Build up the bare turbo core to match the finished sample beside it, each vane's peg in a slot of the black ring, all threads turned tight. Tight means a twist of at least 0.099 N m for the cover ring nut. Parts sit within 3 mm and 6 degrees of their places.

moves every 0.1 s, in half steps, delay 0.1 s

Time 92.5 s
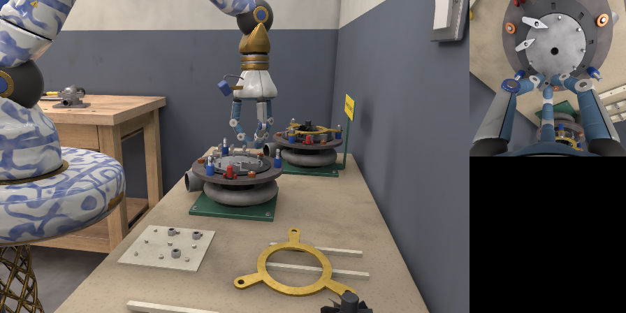C516 R512546434503600492459508591010t500486647i511507645m490506645e442442426

R503508474
Rt500507496i501496499m502495498
hold
Rt500508496
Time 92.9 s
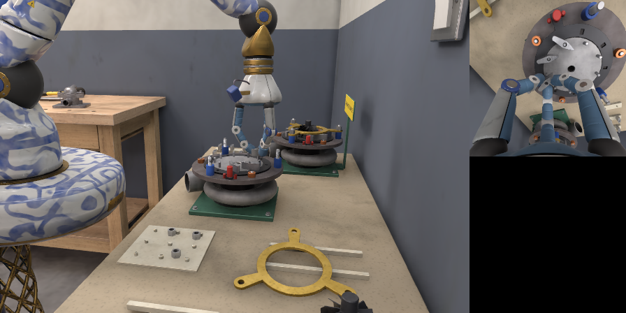C516 R513548431503600492456509589011t500485647i512507645m490506645e442442424

R500500500500498500500t500510496
R501504498500494500500
R501510498500490500500
R501510498500492500500
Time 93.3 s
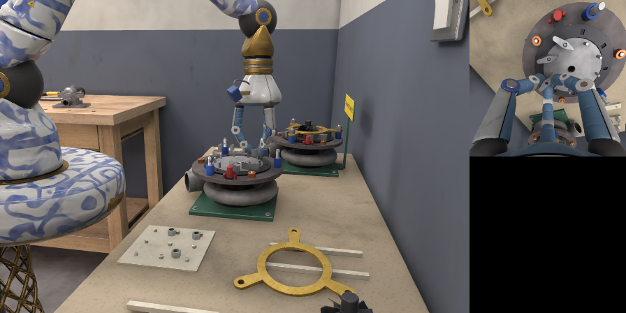C516 R513549430503600492453509588011t500486647i512507645m490506645e443442424

R500508500t500508496
R500510500
R500514500
R500514500
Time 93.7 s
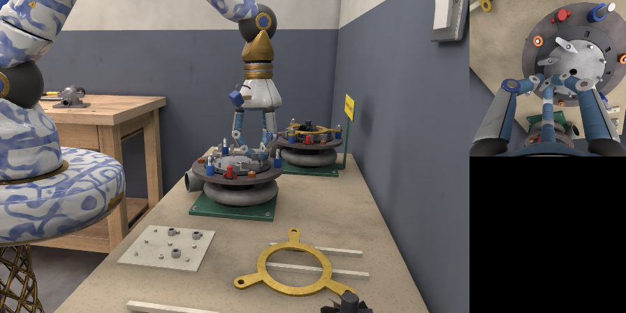C516 R513551430504600492451509587011t500486647i512507645m490506645e444443424

R500514500
R500510500
hold
hold
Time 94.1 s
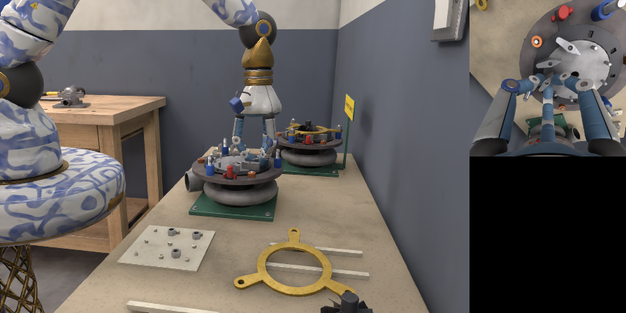C516 R513553430504600492451509587011t500486647i512507645m490506645e445444424

Rt500507497m501496499
Rt500502499i500499500m500499500
Rt500499500i501500500m499500500
Rt500499500i501501500m499501500
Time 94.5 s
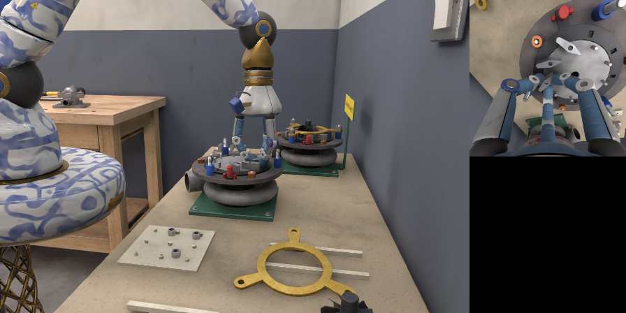C516 R513553430504600492451509587012t500485647i512507645m490506645e445444424

Rt500499500i502501500m498501500
Rt500498499i503501500m497501500
Rt500495499i505502500m494503500
Ri505503501m492504501
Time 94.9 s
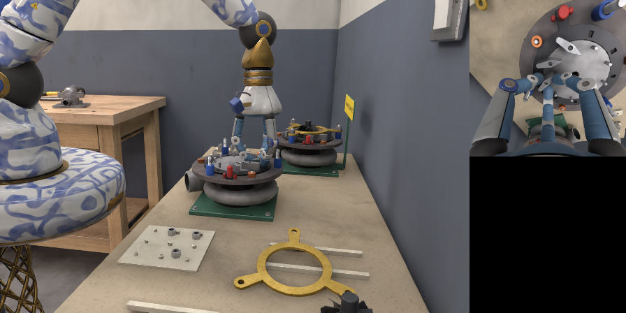C516 R513553430504600492451509587018t500482647i515508645m488508645e445444424

Rt500497500m492504502
Ri501501501m493503502
R500496500i500500501m494503502
R499478502i500500501m494503502
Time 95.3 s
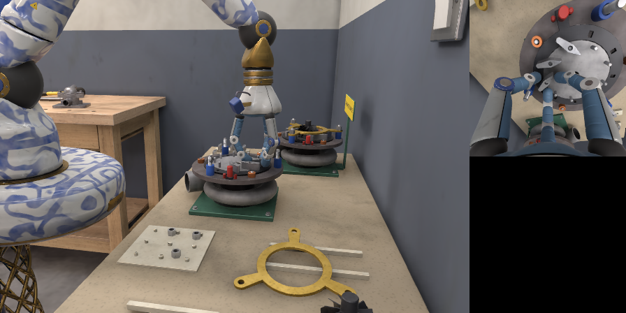C516 R513553430504600492451509587027t500479646i518510646m481511646e445444424

R497456509
R489448530m501499500
R481456557502502501500m503498499
R474476589
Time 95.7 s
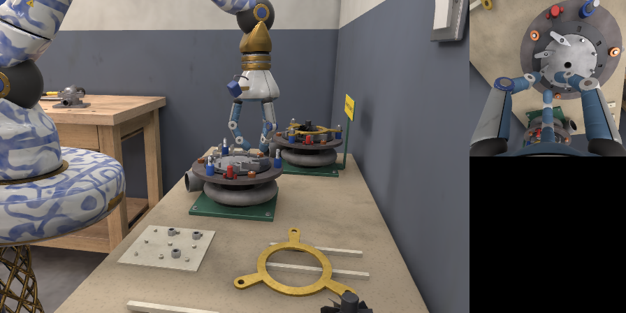C516 R511544436504600492452508587028t500479647i518510646m479512647e440441425

R468496612504504501500m502499500
R463514625504506501500
R463526627504506501500e504512553
R460534628504506501500m501500500e509518558
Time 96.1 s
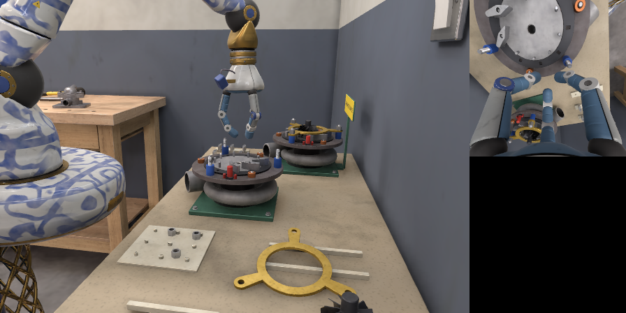C516 R504545461503600494455506589027t500479647i518510646m481511647e439441434

R461540626504504501500e513524558
R461544624506504502500e515530559
R464546623506506502500
R464548623506506502500
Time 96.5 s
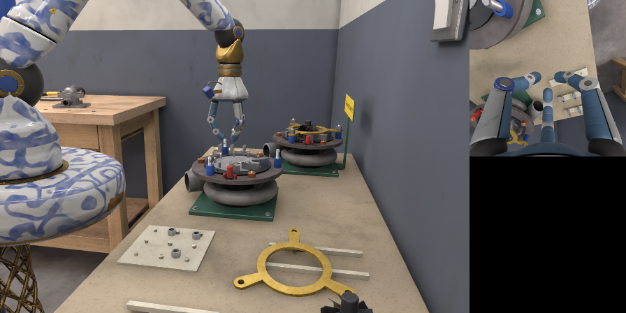C516 R495556491501600497459503591027t500479647i518510646m482511647e442447447

R463550621504504501500
R466548611504504501500
R471542598504504499500
R478532573
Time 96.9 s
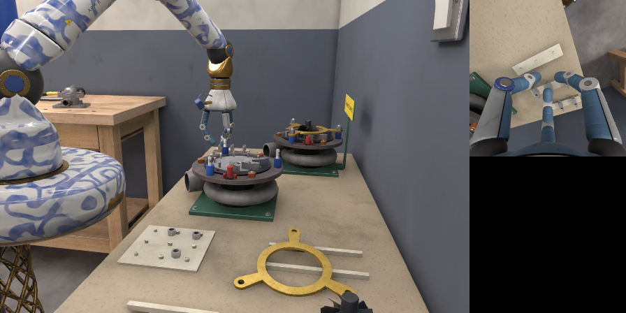C516 R488565513500600499461501592027t500479647i518510646m482511647e444457460

R484524551
R492512527502500501500
R499504508
hold
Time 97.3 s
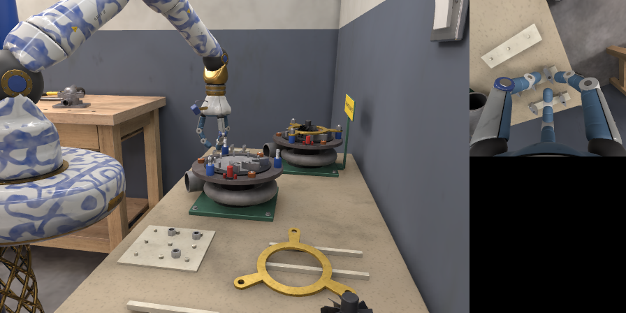C516 R487568518500600500461500592027t500479647i518510646m482511647e444461465

hold
R501510498
R499520497
R499526497
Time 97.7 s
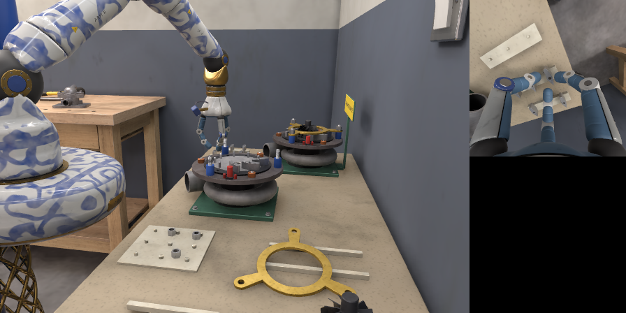C516 R487570518500600500461500592027t500479647i518510646m482511647e445462465

R498522499
R500512500
hold
hold
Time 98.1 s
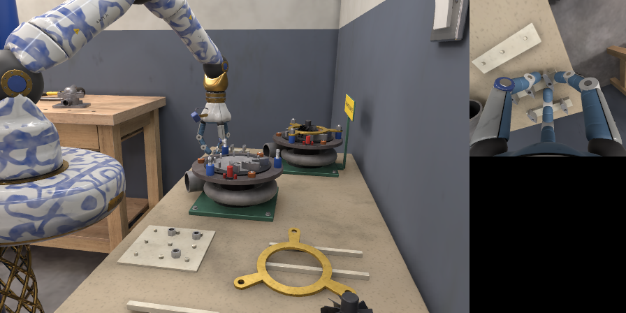C516 R487573518500600500461500592027t500479647i518510646m482511647e446463466

hold
Rt500505500i496498500m505497500
hold
Rt500505500i496498500m505497500
Rt500505500i496498500m505497500
Rt500505500i496498500m505497500
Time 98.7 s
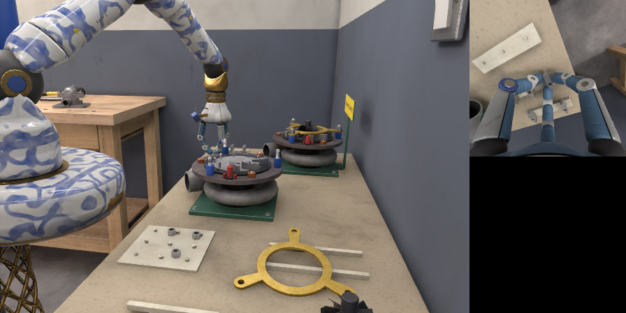C516 R487573518500600500461500592015t500485647i514508647m487508647e446463466

Rt500505500i496497500m505497500
Rt500501499i497498498m503498498
Rt500504497i492496495m507497495
Rt500507496i488493493m511495493
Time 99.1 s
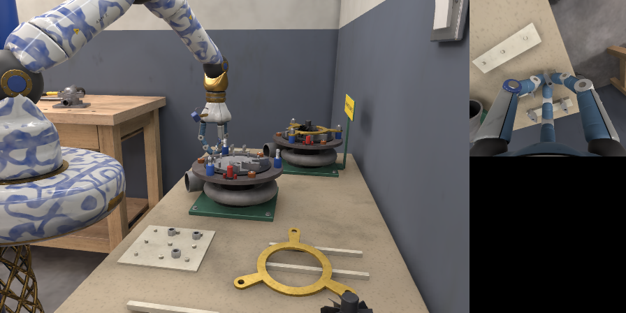C516 R487573518500600500461500592011t500487646i513507647m489505646e446463466

Rt500508496
R500496500t500506497m510498496
R500488500m509500496
R503474491500502500500
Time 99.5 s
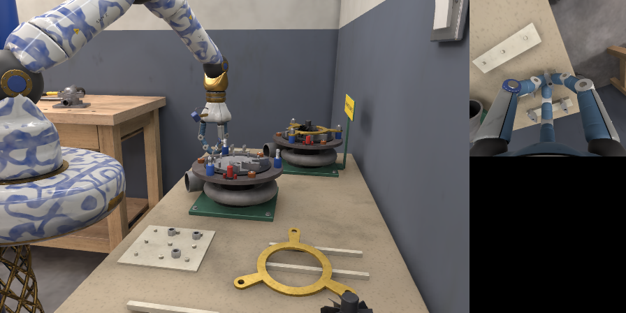C516 R487571518500600500461500592008t500489645i513507646m491503645e445463465

R506460477500510500500
R513454458500530500500m509501497
R518456445499560497500
R519464437499584497500
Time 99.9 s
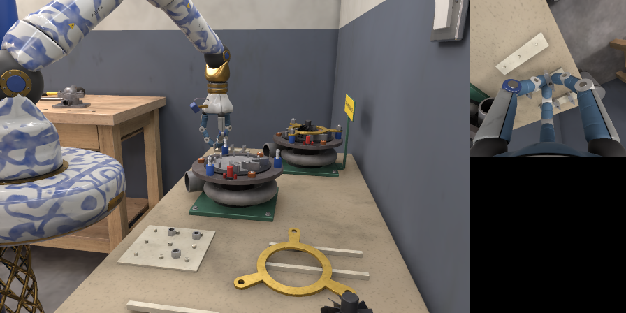C516 R489563510501600500482500598008t500490645i513507647m491504645e443456460

R520470433499594497500e474468484
R520472433499594497500e475472487
R521474435499592497500e479476486
R522478433501592498500i488492493m509502496e482480485
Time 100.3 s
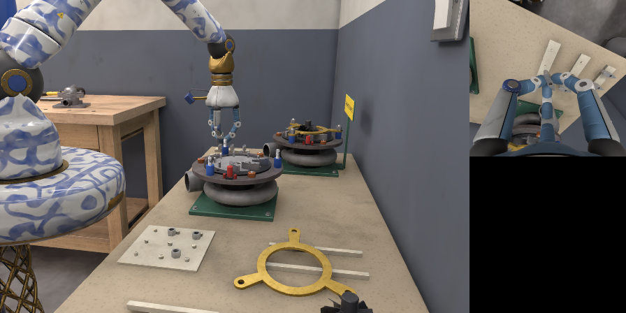C516 R494557495502600499555500584008t500490645i513507647m491504646e438450457

R522478433501594498500
R520480433501594496500
R520480433499592496500
R522480433501592496500
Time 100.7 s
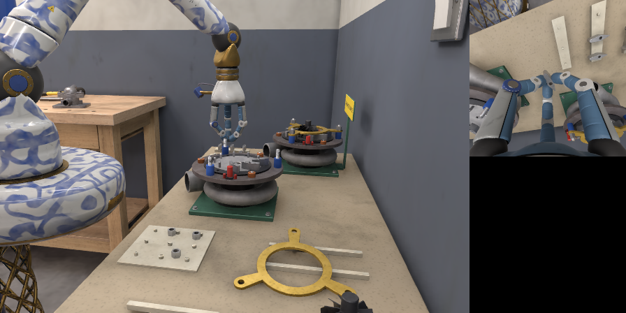C516 R498553482504600499592497539008t500490645i514507647m492504645e434446453

R522482433501594496500t501504498m508502497
R523484432501594496500
R521484431501592496500
R523484432501592496500
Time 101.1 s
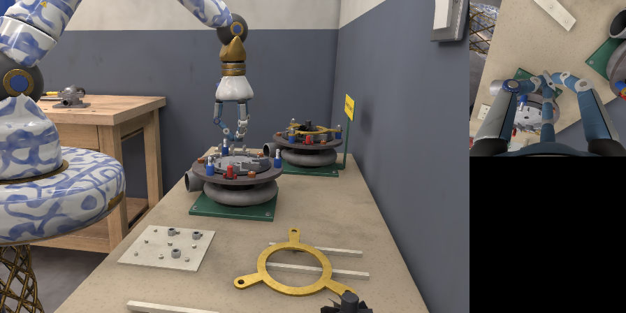C516 R503550468505600498596495473008t500490645i514507647m492504645e433444451

R523486432504594495500
R523488432504594495500t501503498i486493492m507502497e497500501
R521488431504592495500e501502504
R521490431504590495500
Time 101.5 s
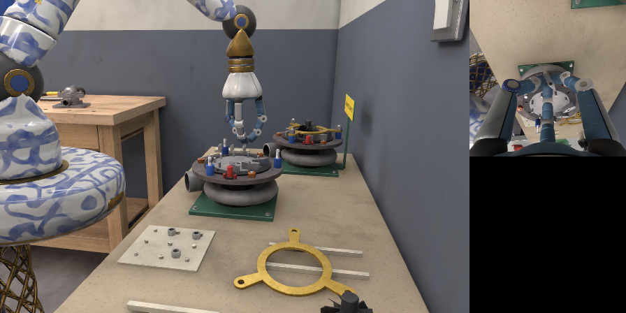C516 R507547454506600497558494419008t500489645i514507647m492505645e433444450

R524492428504586495500
R522498433501568496500
R517504447501538498500
R510506465501514498500
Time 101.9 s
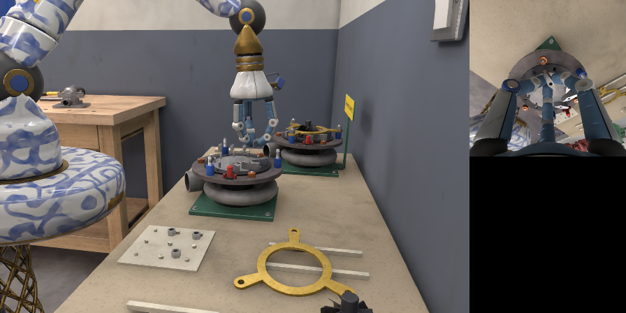C516 R512547439507600496513495401008t500489645i514507646m492505645e436445450

R506504483
hold
R499500502
hold
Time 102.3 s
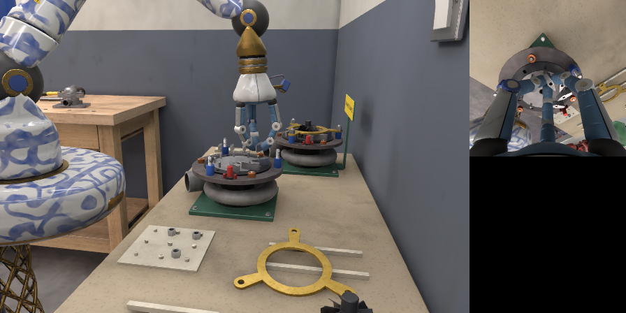C516 R512547438508600496513495401008t500489645i514507646m492505645e437445449

hold
R500506500500504500500
R500510500500508500500
R500510500
R498508499500502500500
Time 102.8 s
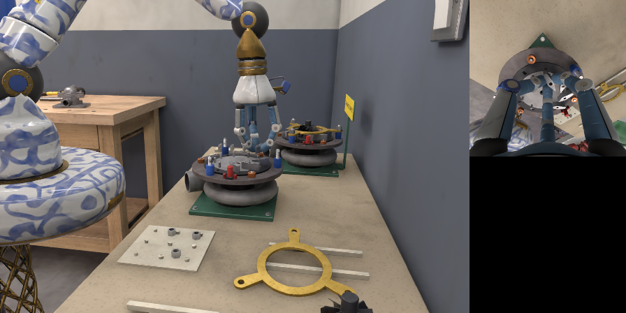C516 R512549438508600496509495401008t500489645i514507646m492505645e437446450

R498510499
R500514500
R501516498
R500516500t501502499i488494493m505502498
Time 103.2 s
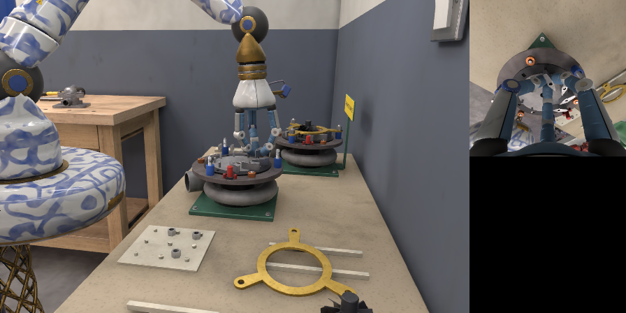C516 R512551438508600496509495401008t500490645i514507646m492505645e438447450

R500508500t501501500i490495495m504502499
R500502500t501501500
Rt501501500
Rt501501500i489494494
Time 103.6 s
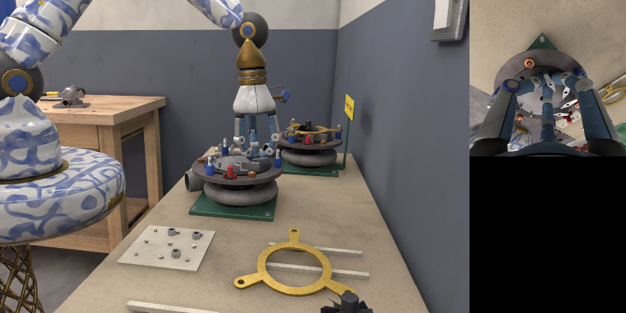C516 R512553438508600496509495401009t500489645i514508646m491505645e439447451

Ri491495495m504501499
Ri497498499m501500500
Rt500499500i501500500m499500500
Rt500498500i501501500m499501500
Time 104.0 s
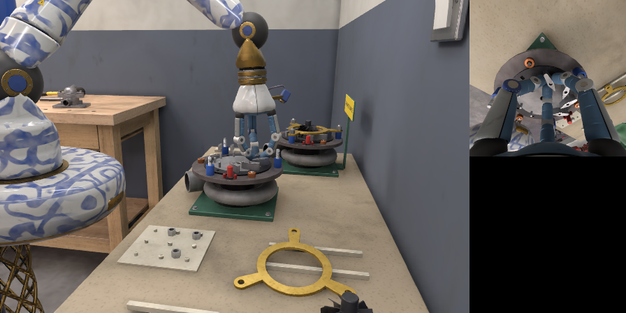C516 R512553438508600496509495401010t500489645i515508647m490504645e439447450

Rt500497500i501501500m498502500
Rt500497500i502501500m498502500
Rt500494500i504503499m494504500
Rt500492501i504502500m494504501
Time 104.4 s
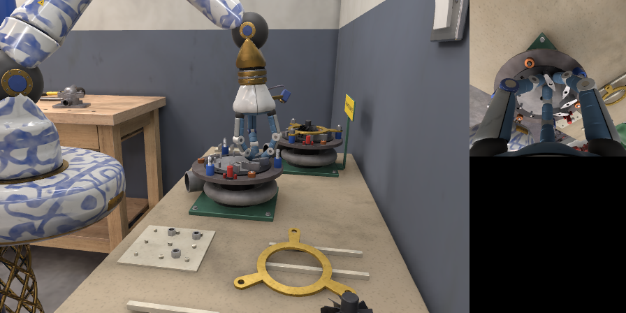C516 R512553438508600496509495401016t500485645i517510647m488506645e439447450

Rt500492501i501501500m495504501
Rt500493501m497503501
R500498500t500495501m497502501
R499480502t500499501m497502501
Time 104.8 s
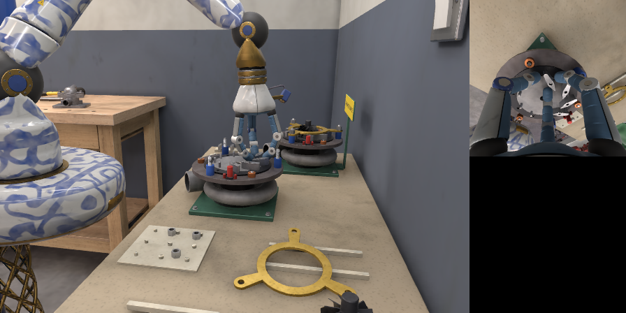C516 R512552438508600496509495401028t500476646i518511647m483510646e439447450

R498460510500496500500t500501501
R493460531500476500500t500503500m499500500
R487472555498452499500
R484488567499426497500
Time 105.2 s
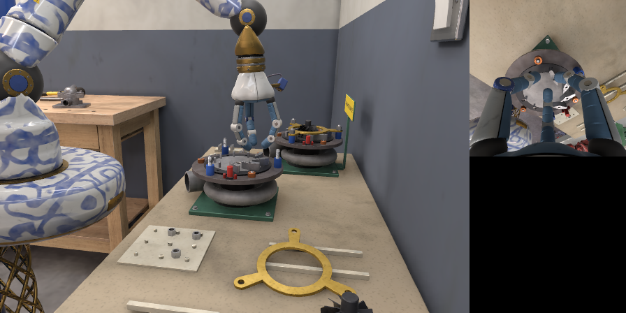C516 R511546445509600497526495404027t500479647i518511647m481511647e434444449

R486500569499410497500
R486510569501402498500
R485514571498402499500e501500498
R486516569498402499500e504504501
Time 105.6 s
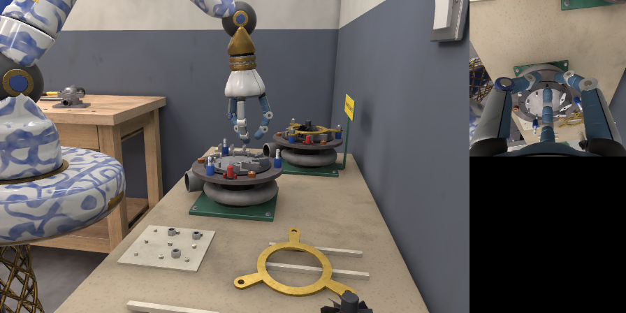C516 R508547461510599502585493448027t500479647i518511647m481510647e433442448

R486518569498402499500e509506503
R486520567498402499500
R486520567499400497500
R486522567499400497500
